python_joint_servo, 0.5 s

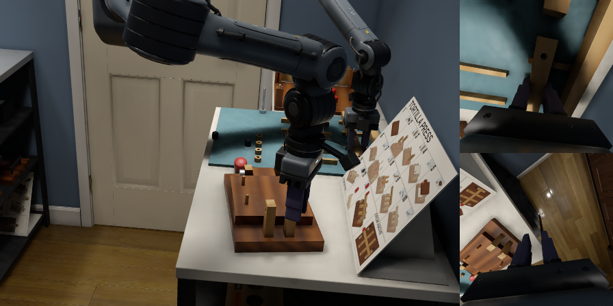R joints 101 63 -117 118 -73 -3 -27, 400 -330 204, 0 0 -100, -17 -99 0, 24. L joints 80 44 -119 81 -53 -2 50, 491 339 38, 0 0 -100, 98 20 0, 29. Torso joints 691. Base. Camera 483 -1231 759, -21 87 -45, 96 26 5
right.servo_j([1.768, 1.094, -2.037, 2.053, -1.270, -0.050, -0.471])
right.gripper.move(0.024)
left.servo_j([1.402, 0.763, -2.084, 1.411, -0.930, -0.030, 0.872])
left.gripper.move(0.029)
torso.move(0.691)
base.move(0.000, 0.000, 0.000)

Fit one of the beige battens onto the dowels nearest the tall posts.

right.servo_j([1.770, 1.095, -2.036, 2.054, -1.272, -0.049, -0.471])
left.servo_j([1.518, 0.799, -2.080, 1.577, -1.025, -0.038, 0.899])
left.gripper.move(0.000)
